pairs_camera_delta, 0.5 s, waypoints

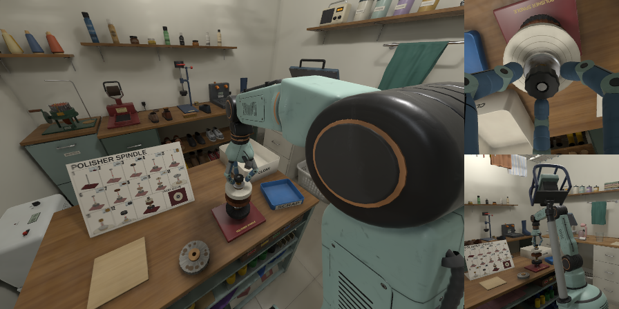R 25 82 570, 0 85 53, -96 -14 23, 45, tips 0 -31 146, 26 15 147, -27 16 146. Base. Camera 613, 0 -84 -54

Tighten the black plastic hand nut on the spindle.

position x=+0 y=+0 z=+0 rotation rx=+0.0 ry=-53.5 rz=-34.3 thumb thumb_x=+0 thumb_y=-1 thumb_z=+0 index index_x=+0 index_y=+0 index_z=+0 middle middle_x=+0 middle_y=+0 middle_z=+0
